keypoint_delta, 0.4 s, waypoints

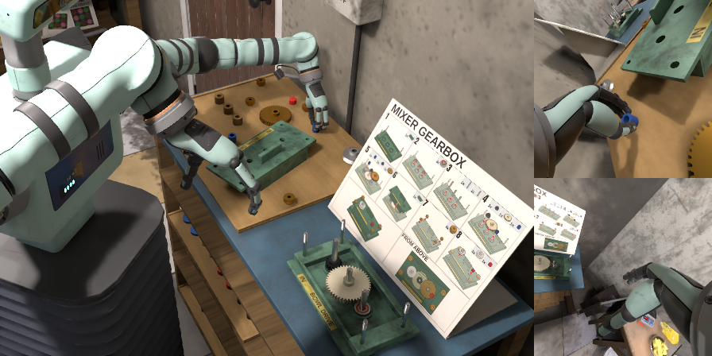R -63 536 591, 0 100 0, 93 0 -37, 81, tips 13 -10 103, 18 89 104, 3 90 105. L 130 976 1354, 0 100 1, -47 0 88, 15, tips 13 -26 104, 20 -53 105, 5 -55 105. Base. Camera 1848, 0 65 76, 100 0 0

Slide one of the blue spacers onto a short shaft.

R500500500 L501467486507501487493501512t501488496i499507498m499508497
